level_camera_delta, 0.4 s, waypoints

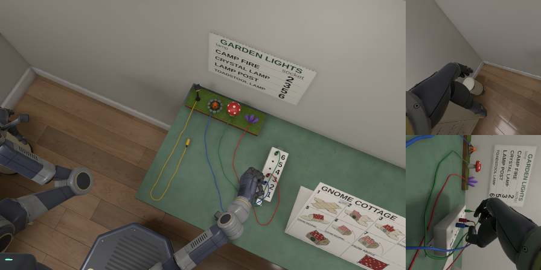R 217 1208 242, 78 56 28, -21 -20 96, 14, tips 17 27 106, 17 67 108, 6 43 74, -10 41 65, -21 39 59. L -618 1022 385, 1 100 6, 54 4 -84, 96, tips 15 12 123, 21 -106 124, 4 -106 125, -13 -107 122, -28 -104 102. Base. Camera 1287, 0 94 33, 100 0 0

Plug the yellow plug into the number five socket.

R459466510532524544501t500499501i500500500m500500500r500500500l500500500 L500500500500500500500 B500500500
